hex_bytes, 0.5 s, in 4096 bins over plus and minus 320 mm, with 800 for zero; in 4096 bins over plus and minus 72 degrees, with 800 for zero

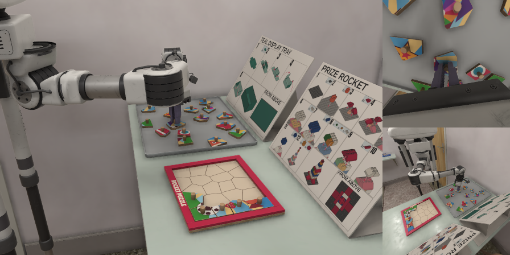R -68 498 1196, 0 100 0, 76 0 -65, 11. Base. Camera 526, -1 41 91, 100 2 0

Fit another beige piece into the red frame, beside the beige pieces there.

7888B46FA7FF80083EFFF800800800
